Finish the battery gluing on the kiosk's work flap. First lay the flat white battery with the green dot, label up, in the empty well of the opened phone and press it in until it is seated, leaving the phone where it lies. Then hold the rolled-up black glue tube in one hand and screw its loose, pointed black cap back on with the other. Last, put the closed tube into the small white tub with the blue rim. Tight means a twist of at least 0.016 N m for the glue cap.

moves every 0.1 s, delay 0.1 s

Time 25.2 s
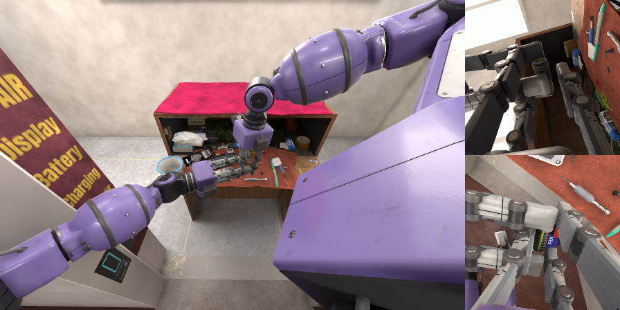C542 R512599346491600500592508539017e591501324 L509602345592507538492600501034e409574253

hold
L500500500500500500475
hold
hold
hold
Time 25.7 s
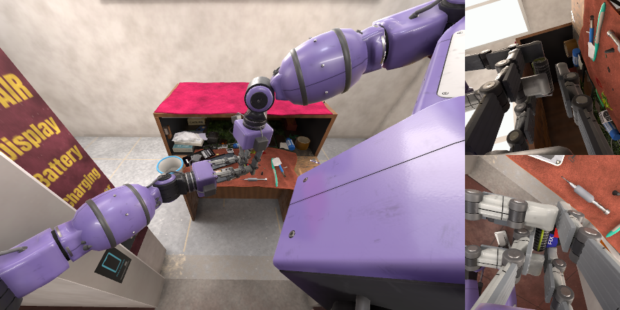C542 R512599346491600501592508539017e591501324 L509602345592507539492600501033e409574253

hold
hold
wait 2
R500500500500500500510
R500500500500500500507
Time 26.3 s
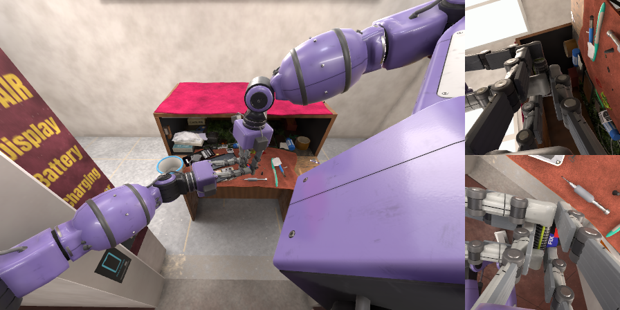C542 R512599346491600501592508539017e591501324 L509602345592508539492600501016e409574253

hold
hold
hold
hold
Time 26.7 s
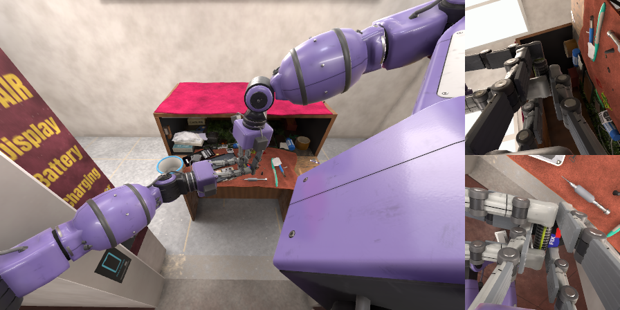C542 R512599346491600500592508539024e591501324 L509602345592507539492600501016e409574253

hold
hold
R502491500 L499500500
R503481501500501499500 L499501500
R505475504500506499500 L497509499
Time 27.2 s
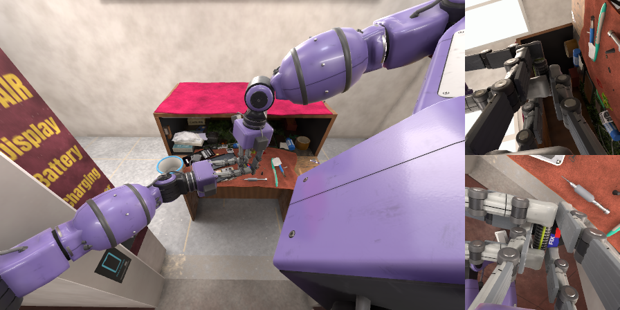C542 R513598346491600500592508539024e591500324 L509601345592507538492600501016e409574253

R508479509500513499500 L498511499500499499500
R512489516499521498500 L496510498499498495500
R515499520498528497500 L494506497499496491500
R516503522498531497500 L491504495499494486500
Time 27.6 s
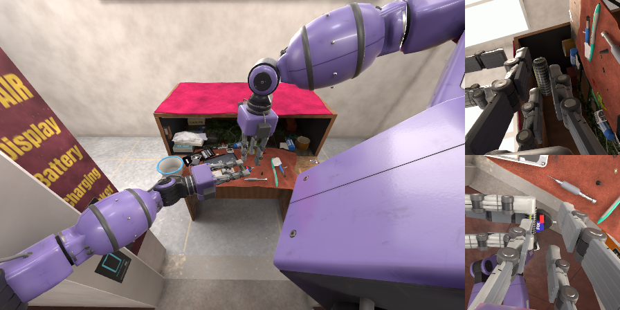C542 R516589350493600501598506521024e592495320 L508606344592505540495600500016e410578251

R516503522499531497500 L488503493498493482500
R515506520499530497500 L486503492498492480500
R513511517499530497500 L486502492499491479500
R511519514499531498500 L486503493498491479500
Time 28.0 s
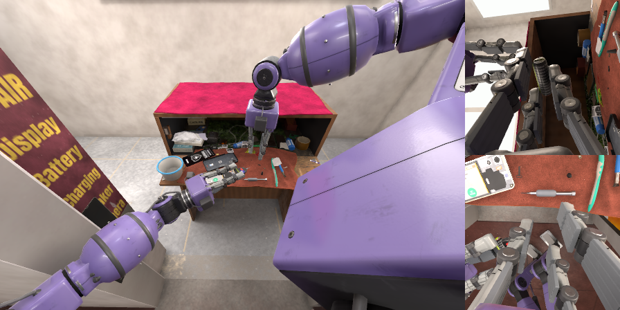C542 R523591360498600500597502474024e591496321 L503607342586485549519598498016e413594239

R509524511500531499500 L486503493498492479500
R507527510500531500500 L486502492498492480500
R507529509501531500500 L486502492498492480500
R507529508501531500500 L486503492499492480500
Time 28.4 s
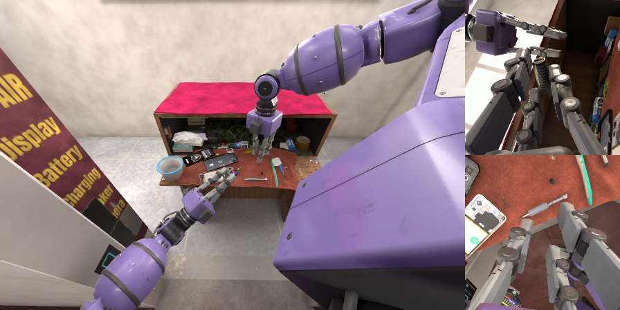C542 R527601365500600499574500433024e590500324 L496608338570462560548588499016e422609226

R507529508500531500500 L486503492499492480500
R507530508500530500500 L487503492498492480500
R507530507500529500500 L488503493498492482500
R505529506501526500500 L490502495499494486500
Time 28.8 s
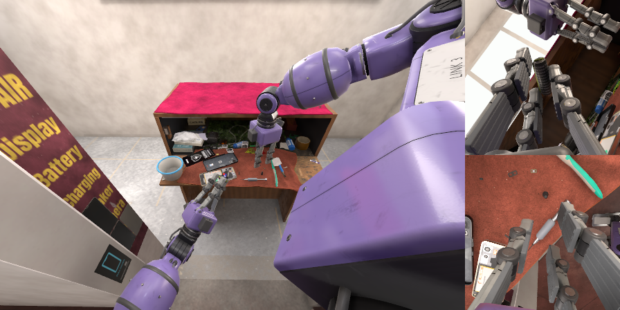C542 R530614368500600499536500407024e589507329 L490609335549446568572570504016e434620216

R503528504501522499500 L494501497499496490500e512505493
R501523502500516500500 L497501498e504502497
R500516501500510500500 L499500499
R501508500501505500500
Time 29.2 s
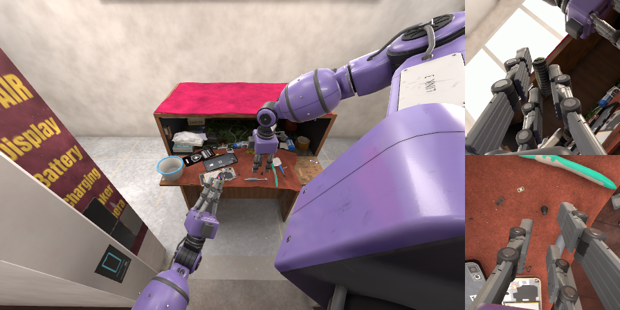C542 R532626370500600499503499400024e589515332 L487610333535441572581558508016e441623211

R500502499
R500499499500500500500
hold
hold
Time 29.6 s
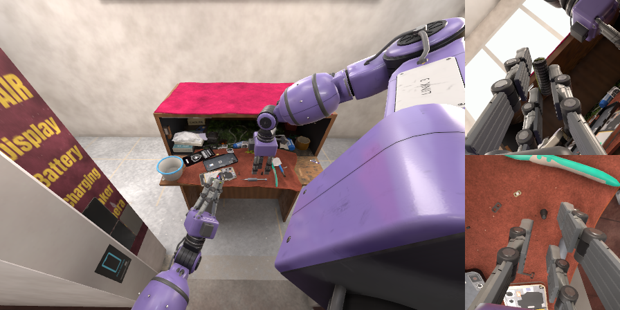C542 R532628370500600500498500400024e589516333 L487610333535441572581558508016e440623211

R499505501500500500490
R499510502
R500511501
R500509500
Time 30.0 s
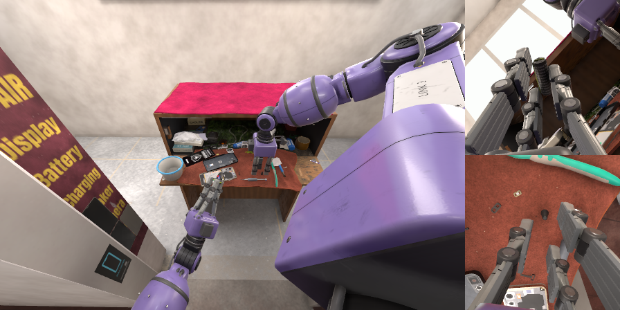C542 R532630371500600500498500400024e589518333 L487610333535441572581558508016e440623211

R500507500
R500506500
R500504500
hold
